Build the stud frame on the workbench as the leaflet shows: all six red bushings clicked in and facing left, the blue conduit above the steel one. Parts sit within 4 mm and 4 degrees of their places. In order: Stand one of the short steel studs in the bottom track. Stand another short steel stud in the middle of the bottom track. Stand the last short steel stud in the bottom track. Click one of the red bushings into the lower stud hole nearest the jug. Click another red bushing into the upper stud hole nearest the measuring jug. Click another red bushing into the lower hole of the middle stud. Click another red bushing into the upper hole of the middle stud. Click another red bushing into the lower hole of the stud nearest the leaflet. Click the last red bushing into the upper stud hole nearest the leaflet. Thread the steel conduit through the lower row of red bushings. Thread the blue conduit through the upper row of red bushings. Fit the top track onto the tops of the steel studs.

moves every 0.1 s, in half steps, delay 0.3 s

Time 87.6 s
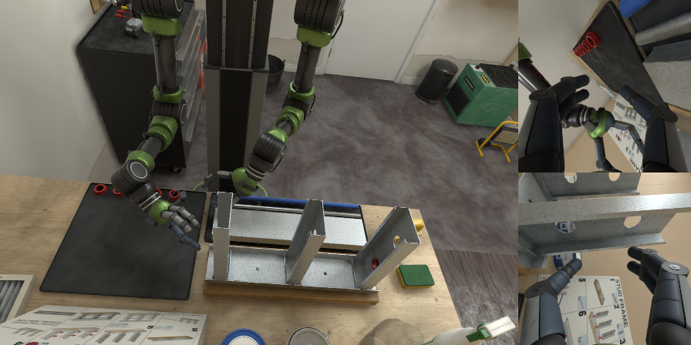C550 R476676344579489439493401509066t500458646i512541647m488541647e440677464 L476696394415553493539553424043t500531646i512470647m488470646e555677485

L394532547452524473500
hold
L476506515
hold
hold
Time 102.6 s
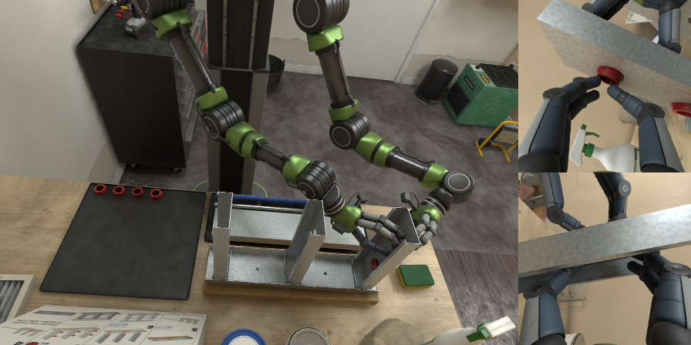C550 R595659335578499438492401492065t500460645i512543646m488541647e488651429 L607659336433487427471595510009t500512644i512486646m488486647e590659438

R490494503i500497501 L511498500
R489496502t500497501 L520498498t500506502i500497501
R487498502t500499500i500501500 L522500499i500500499
Rt500501500 L516496502t500498500
Rt500502499 Lt500496499
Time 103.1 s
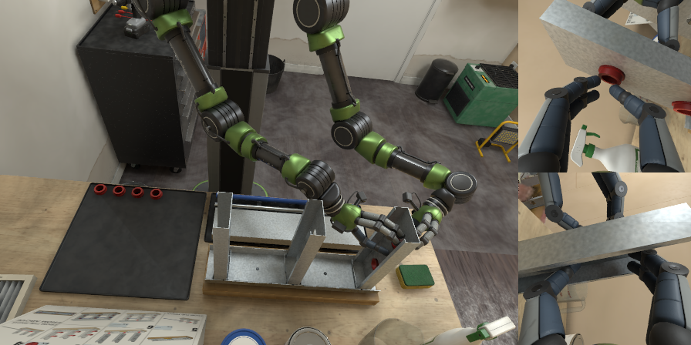C550 R594658335579498438491401492067t500456646i512539647m488541647e487652429 L609659336431487428471595510015t500518646i512485647m488486647e592658436

hold
hold
R497498503t500501500
hold
R488498509 L504500508t500505500i500494500m500494500
R462500529 L521504531499500497500t500514500i500486500m500486500
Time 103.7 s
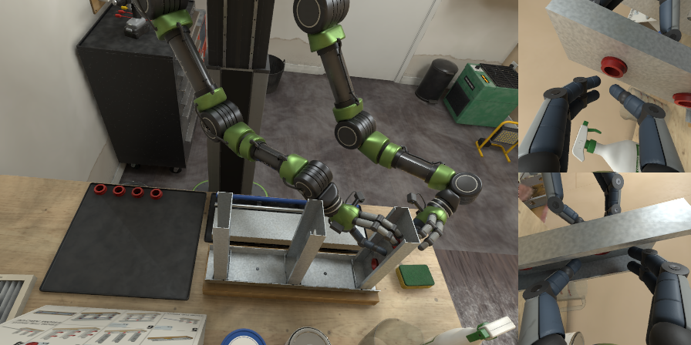C550 R593658335579498438491401492066t500458645i512541647m488541647e486653429 L611659336431487428471595510012t500515646i512486646m488486647e593657436

R432500554499498502500 L530512559491500490500t500515500i500485500m500485500
R404500581497492503500 L512522593475498474500
R388494596494484506500 L475534612462500459500
R372490605490476509500 L429540617457508453500
R360486603490472511500 L391542610461516454500
R347484590490470511500 L365542594470524460500
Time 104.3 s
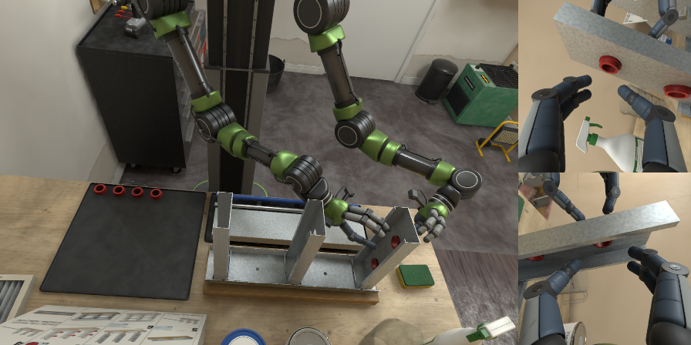C550 R584659343580499440492401492066t500458646i512541647m488541647e476663438 L615661345431487429478597504041t500530646i512471646m488471647e591662444

R338484574492470512500 L351542579475528464500
R333484553492472510500 L342538563480532467500
R326484536495476509500 L336536550481534470500
R323488520494482504500 L333532541483534471500
R320490511 L329530535485534471500
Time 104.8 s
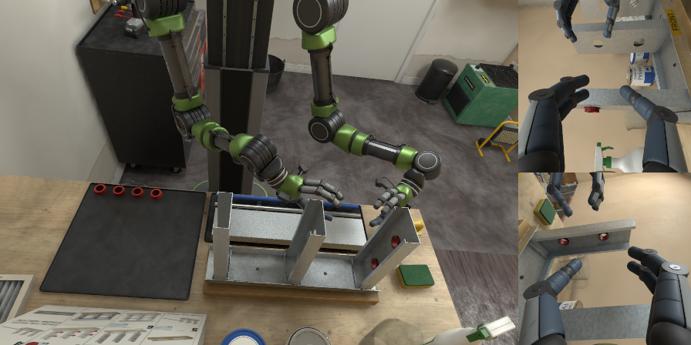C550 R556657360589502455501400497066t500458646i512541647m488541647e458673450 L593670364420493440505598481044t500531646i512470646m488470647e571673459

R320496504494496500500 L328528531484534473500
R320500504492502497500 L327528528484536473500
R321506507489510496500 L327526526482536472500
R321510507487518493500 L327526526482536472500
R321514507486526493500 L329526529482536472500
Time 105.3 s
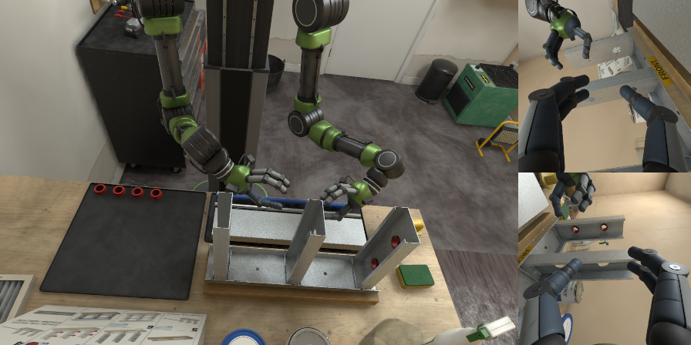C550 R522655364593504463504400501066t500458646i512541647m488541647e446676458 L560677372408504460518593468044t500531646i512470646m488470647e557677469

R323518501486534491500 L328526531482536472500
R324520493486540491500 L329526533481536474500
R328524484486544491500 L329526533480534474500
R329526474486548491500 L330528536479534476500
R330526465486550491500 L330528538477534475500
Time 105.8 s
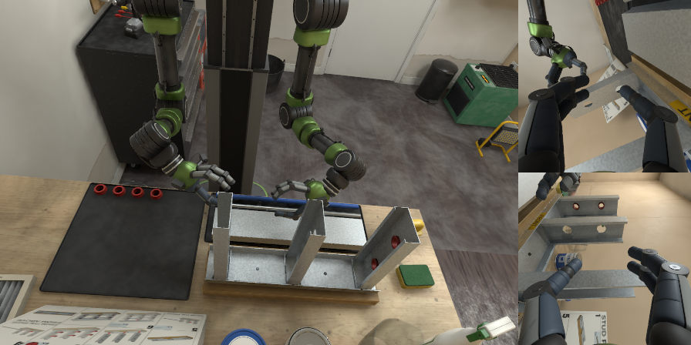C550 R488657364587496450501400509066t500458646i512541647m488541647e441677473 L526682377403519482525584452044t500531646i512470646m488470647e552677477

R329526461487550493500 L329528539477534475500
R345524464487546493500 L330528542475534474500
R390518476 L332528544473532475500
L331530546470532477500
R476502496498508499500 L332530549467530478500
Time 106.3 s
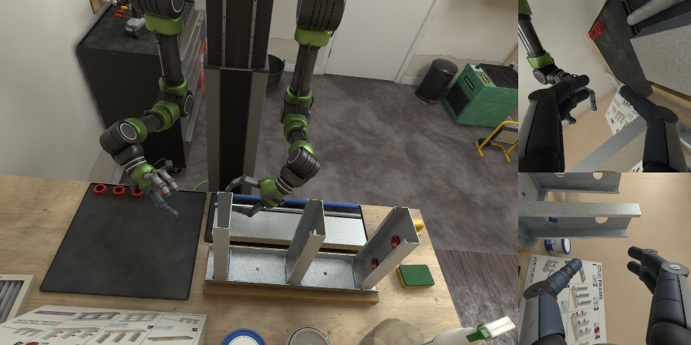C550 R455662358567487427499401517066t500458646i512541647m488541647e443677480 L493688384406534501526571435044t500531646i512470646m488470647e552677478

L333532553466530477500
L335532558461528478500
R501500503500502500500 L338536562456526476500
L346542564445524474500
L366544561442522473500
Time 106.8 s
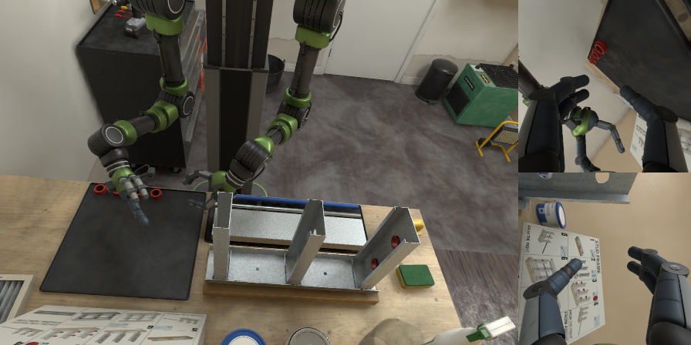C550 R444664355559484421500402520066t500458646i512541647m488541647e444677480 L460695393414551511520552417044t500531646i512470646m488470647e548677473

L409532546454514481500
hold
hold
hold
hold
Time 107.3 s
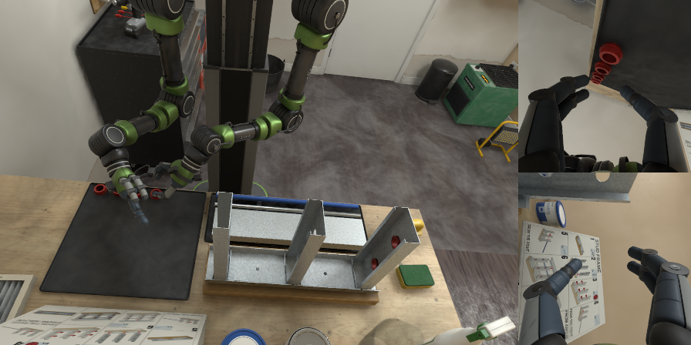C550 R443664355558484420500402520066t500458646i512541647m488541647e444677480 L434703404425567504513520403044t500531646i512470646m488470647e542677470

R501498503
hold
hold
R503498503 L504498501
R507498505 L506500502
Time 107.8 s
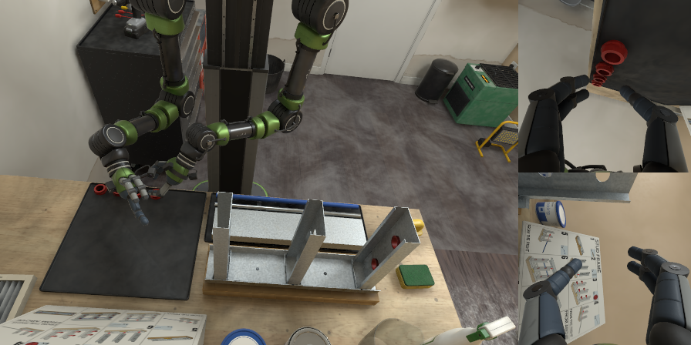C550 R443664355558484420500402520066t500458646i512541647m488541647e444677480 L433704404426567502513517402044t500531646i512470646m488470647e542677471

hold
hold
hold
hold
L502528501500502500500
L504554499
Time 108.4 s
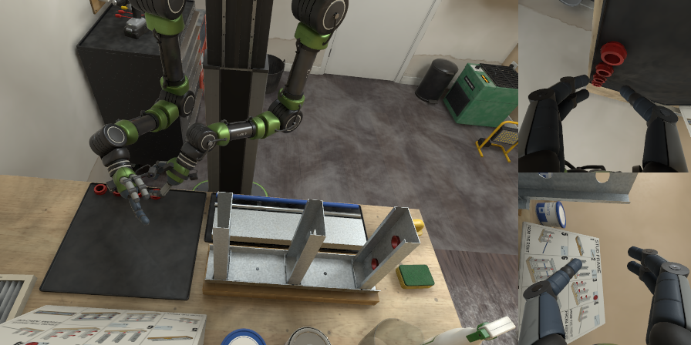C550 R444664355558484420500402520066t500458646i512541647m488541647e444677480 L434704404426567502513517402044t500531646i512470646m488470647e542677471

L504568499
L504558501
L502538501
L501518503500500500500
hold
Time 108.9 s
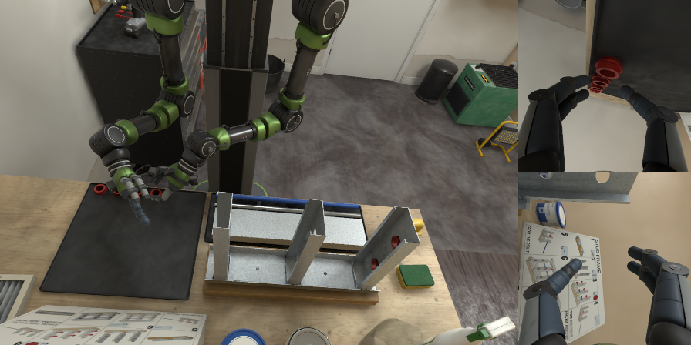C550 R444664355558484420500402520066t500458646i512541647m488541647e444677480 L434712404426567503512517402044t500531646i512470646m488470647e543677471

L501500503t500495500i500504500m500504500
Lt500494500i500505500m500505500
Lm500505500
Lt500495500i500505500m500505500
Li500504500m500505500
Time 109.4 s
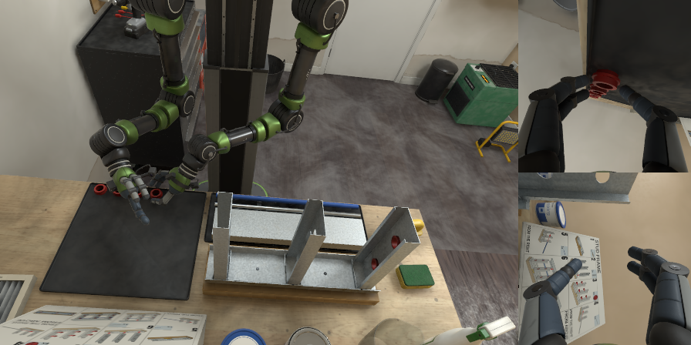C550 R444664355558484420500402520066t500458646i512541647m488541647e444677480 L434715404426567503512517402038t500527646i512473646m488473647e543677471

Lt500491497i500506499m500506498
Lt500476489i500518494m500517494
Lt500466481i500527489m500525489
L501496503t500474487i500526490m500517493
L501480503t500483493i500527491m500507498
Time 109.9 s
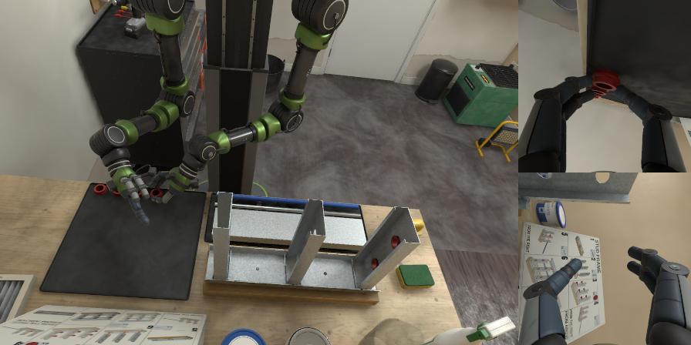C550 R444664355558484420500402520066t500458646i512541647m488541647e444677480 L434715404426567503512517402024t500520644i512475647m488483645e543677471

L501460503t500493499i500526492m500495503
L501444503t500499502i500521495m500490506
L501440503t500503502i500515496m500487505
L501454503t500504502i500510498m500487505
Lt500502501i500507498m500490503
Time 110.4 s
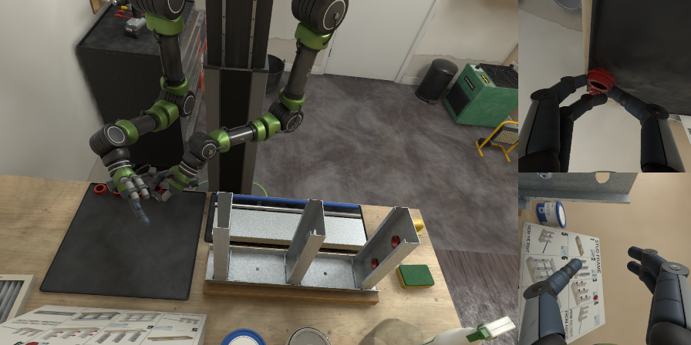C550 R444664355558484420500402520066t500458646i512541647m488541647e444677480 L434710404426567503512517402015t500515643i512471647m488494641e543677471

Lm500493502
Li500506499
hold
L502498501
L507496498504498501500
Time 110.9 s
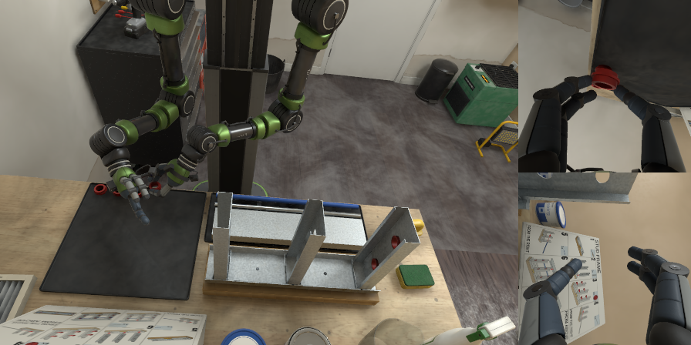C550 R444664355558484420500402520066t500458646i512541647m488541647e444677480 L434705404426567503512517402027t500522646i512475647m488480646e542677471

L532484482524490511500
L566470462548480521500
R502498501 L604462446560470528500
R510498501502498501500 L633462437563464531500
R551502512506484502500 L651466439555462530500
R598506524514470503500 L660468444551460531500
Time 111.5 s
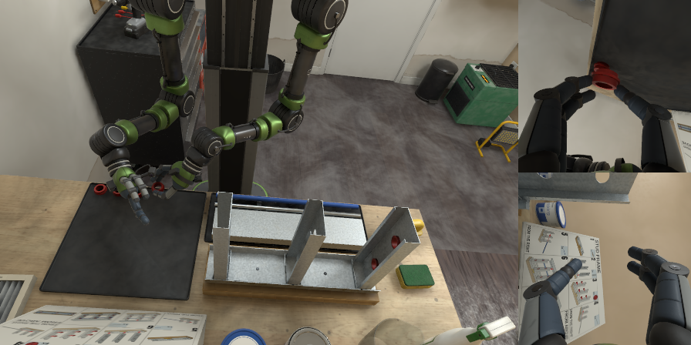C550 R444664355558484420500402520066t500458646i512541647m488541647e444677480 L441702399420560508518536408027t500522646i512476647m488480646e544677470

R637508533518458504500 L662470449545458529500t500497499m500501500
R654510537521452505500 L663474454541456527500t500496499i500506499
R660510539521448505500 L664476456540454525500t500495498i500507498m500502499
R663512538521448505500 L665478459540452525500i500508498m500502499
R662512534521450507500 L666480461540450525500t500495499
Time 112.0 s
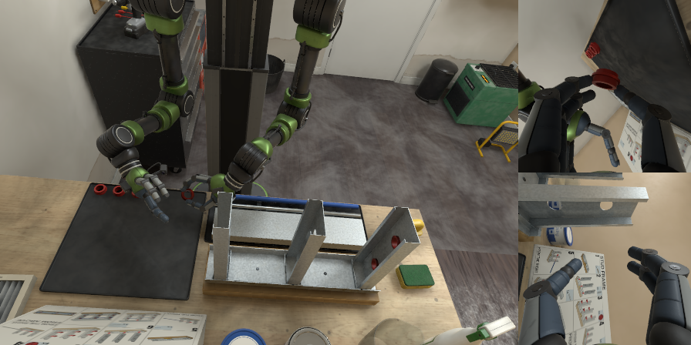C550 R462665359572491431499401512066t500458646i512541647m488541647e443677480 L471695388408540502529569433027t500522646i512476647m488480646e551677476

R663514524521454507500 L668482464537450526500t500494499i500509498m500502500
R664518509521464507500 L667484466537450526500t500491498i500512497m500504499
R666522493521474505500 L666484467537450526500
R662528474520490503500 L666484467537450526500t500494499i500509498m500501500
R658534456517504500500 L667486466537450528500t500497499i500508498m500498501
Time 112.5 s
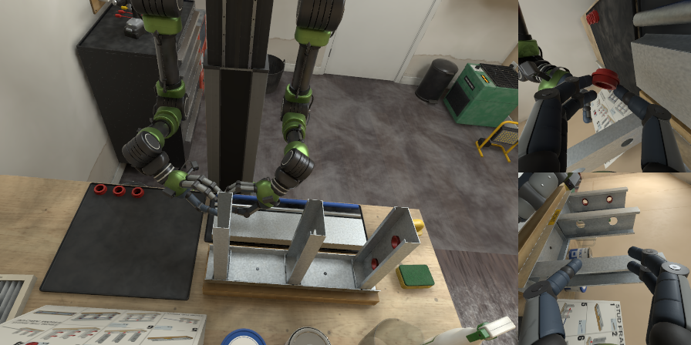C550 R493668365590502456501400498066t500458646i512541647m488541647e441677470 L504691380406526480532588465024t500521645i512476647m488483645e552677482

R645544437511522493500 L666486461537450528500t500498499i500507498m500497501
R631554423506536489500 L663486454536452530500t500498499i500506498m500497501
R610560416498542487500 L656486443536452530500i500505499m500497501
R589560415492542487500 L649486427536452530500i500504499
R571552425491530490500 L634490407541454529500
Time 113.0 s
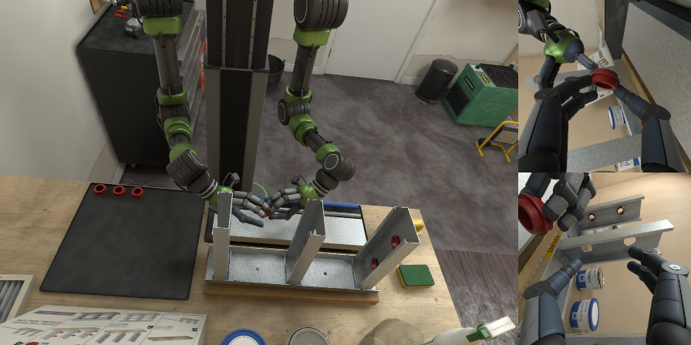C550 R523676356589505454499401487066t500458646i512541647m488541647e446676458 L536688372413517454520598497026t500522646i512476647m488483646e552677477

R559546440 L617494391546458531500
R551540450 L581504380554464532500i500505499
R546534459498504499500 L544516380559472531500i500506499
R533524471 L503526401545482522500m500500499
L477530426528490512500
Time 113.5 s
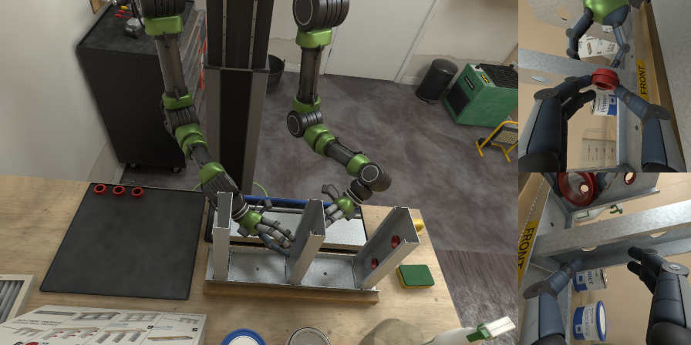C550 R539686341579498439491401492066t500458646i512541647m488541647e453674451 L562687353426515435496596528027t500522646i512475647m488481646e562675459

L472522458
Lt500496499i500507498m500501500
Lt500493499i500509498m500503500
Lt500492498i500510497
Lt500493498i500509497
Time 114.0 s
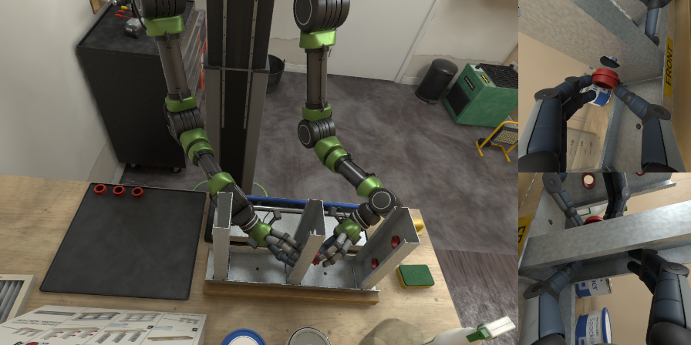C550 R543689338578498438491401492066t500458646i512541647m488541647e456672447 L561692339429522433483587546026t500522646i512476647m488481645e566671446

Lt500496499i500507498m500499500
Lt500497499i500506498
Lt500498500i500506499m500498501
R496498501 L494496504i500505499m500498501
R494498500 Lt500498499
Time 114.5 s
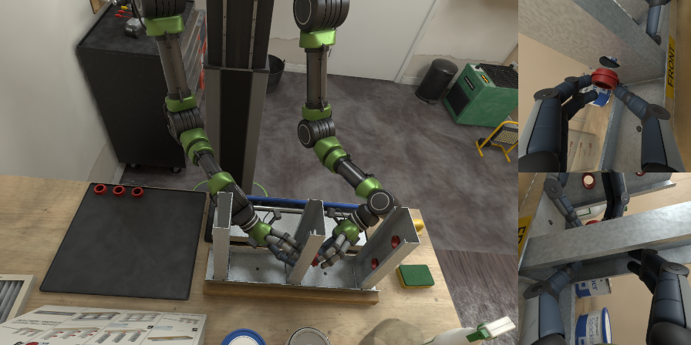C550 R543689338578498438491401492066t500458646i512541647m488541647e456672447 L561692338429522433483587546025t500521646i512475647m488483646e566671446

Lt500498499i500504499m500498500
hold
L497498501
Li500505499
Lt500495499i500507499m500502500
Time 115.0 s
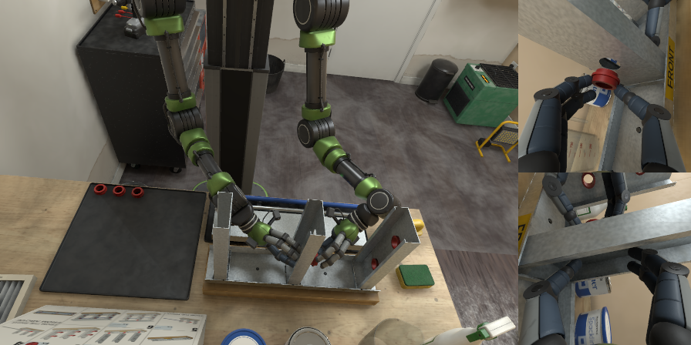C550 R543689337578498438491401492066t500458646i512541647m488541647e456672447 L560692338429522433483587546027t500522646i512475647m488480646e566671446

Lt500494498i500508498m500503499
R499498502 L491498501i500508498
R501498503 L481498500501500498500t500495499i500506499
R504498501 L475500500t500497499m500499500
R506498502499502497500 L475500500t500498500i500505499
L477500500m500498501
L480498502t500498500i500505499
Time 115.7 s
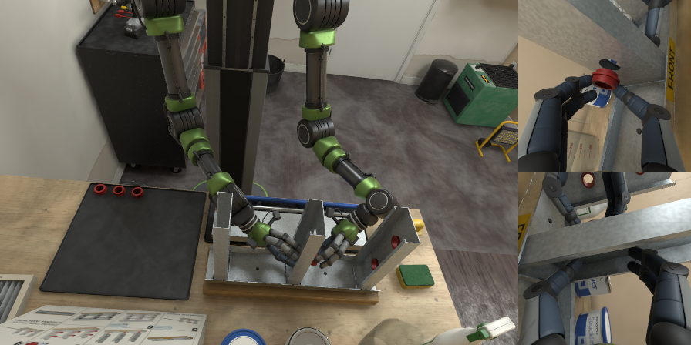C550 R543689337578498438491401492066t500458646i512541647m488541647e456672447 L559692338430522433484587546025t500521645i512475647m488482645e565671447

R499498502 L484498503i500504499
R499498502 L488498504t500498499m500499500
L490498503
hold
hold
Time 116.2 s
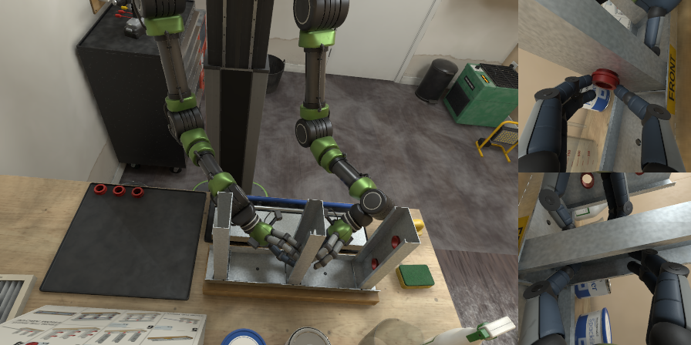C550 R544689337578497437490401493066t500458646i512541647m488541647e456672447 L555692338430523433484587546027t500522646i512475647m488480646e564671447

Lt500496499i500506498m500501500
Lt500495499i500507498m500502500
hold
hold
L497498503t500498500i500503500
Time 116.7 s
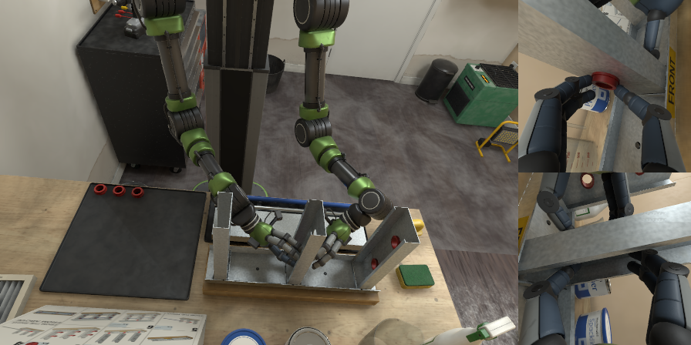C550 R544689337578497437490401493066t500458646i512541647m488541647e456672447 L555692338430522433484587546027t500522646i512476647m488480646e564672447

Lt500501500i500501500m500499500
Lt500502500i500499500m500497500
Lt500503500i500497500m500496500
Lt500504500i500496500m500495500
Rt500499500 Lt500504500i500496500m500495500
L497498501t500504500i500499500
